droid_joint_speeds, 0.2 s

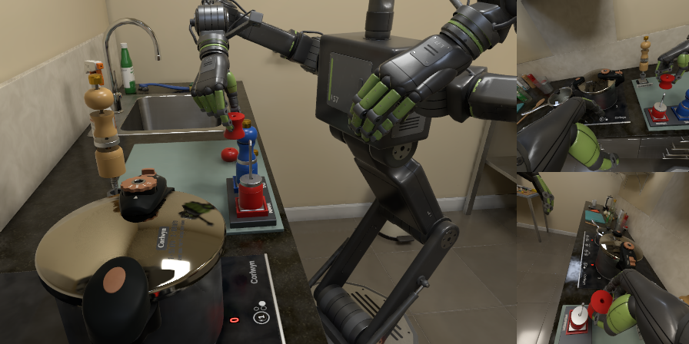R joints 114 21 -97 91 113 -50 29, 453 88 228, -25 23 -94, 69 72 -1, 15, tips 15 27 124, 15 67 125, 7 45 62, -10 42 56, -22 41 51. L joints 71 101 -33 115 115 -80 31, 335 370 298, 0 -38 -92, -100 0 0, 70, tips 15 -4 124, 21 -89 125, 4 -89 125, -13 -90 122, -27 -92 108. Torso joints 429. Base. Camera 747 791 487, -40 -80 -44, -89 45 0

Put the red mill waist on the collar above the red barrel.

[0.02, -0.02, -0.01, 0.04, -0.02, 0.02, 0.07, 1.00, 0.000, 0.000, 0.000, 0.000, 0.000, 0.000, 0.000, 0.000, 0.000, 0.000, 0.000, 0.000, 0.000, 0.000, 0.000, 0.00, 0.00, 0.00, 0.00, 0.00, 0.00, 0.00, 0.26, 0.000, 0.000, 0.000, 0.000, 0.000, 0.000, 0.000, 0.000, 0.000, 0.000, 0.000, 0.000, 0.000, 0.000, 0.000, 0.000, 0.000, 0.000, 0.00]
